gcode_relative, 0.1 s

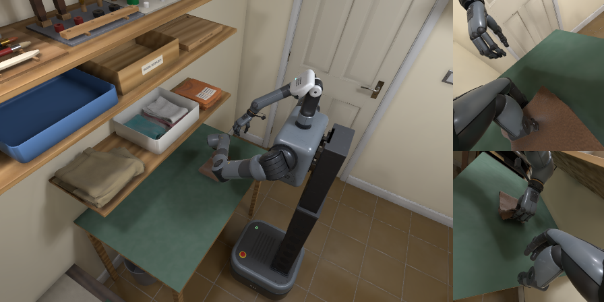R 458 -364 95, 1 -1 -100, 58 81 0, 36, tips 17 21 124, 26 73 125, 6 73 124, -15 73 121. L 491 -146 29, 0 12 -99, 3 99 12, 6, tips 17 -22 124, 23 -45 123, 6 -44 123, -13 -47 121. Base. Camera -59 998 1365, 29 -64 -71, -88 -47 7

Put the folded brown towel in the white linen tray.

T1 G91 G1 X0.0 Y0.0 Z0.0 A0.0 B0.0 C0.0 S36.1
T2 G91 G1 X0.2 Y1.9 Z6.2 A-0.3 B0.1 C0.1 S0.0
